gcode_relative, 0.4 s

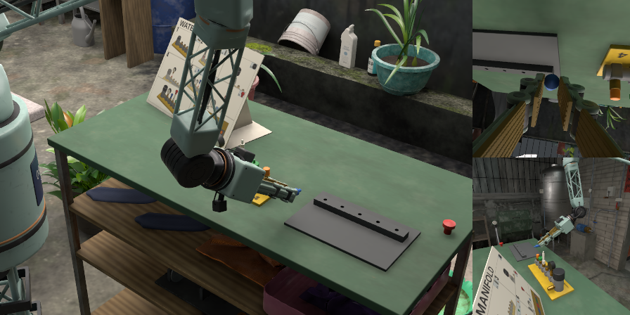R 699 -192 100, 75 32 -58, -41 91 -3, 22. Base. Camera 217 -1399 976, 25 82 -52, 96 -29 1

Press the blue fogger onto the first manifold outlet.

G91 G1 X-11.7 Y36.9 Z57.5 A-6.9 B4.9 C10.4 S0.0
